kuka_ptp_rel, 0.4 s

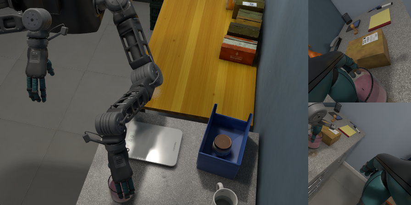R joints 102 13 -79 106 -113 101 -91, 455 70 298, 0 0 -100, 100 0 0, 96, tips 15 -12 123, 21 106 124, 4 106 125, -13 107 122. L joints 49 28 -24 78 17 -86 36, 699 346 119, 0 0 -100, -91 -41 0, 71, tips 15 -6 125, 22 -92 126, 4 -93 125, -13 -88 122. Torso joints 392. Base. Camera 1198 518 1200, -62 -7 -78, -11 99 0

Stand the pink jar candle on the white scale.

R: PTP_REL {A1 -0.01, A2 -0.08, A3 0.01, A4 -0.02, A5 0.01, A6 0.01, A7 0.07}
L: PTP_REL {A1 -2.35, A2 2.17, A3 0.68, A4 4.29, A5 1.19, A6 -1.41, A7 0.68}
L: GRIP(56.4)
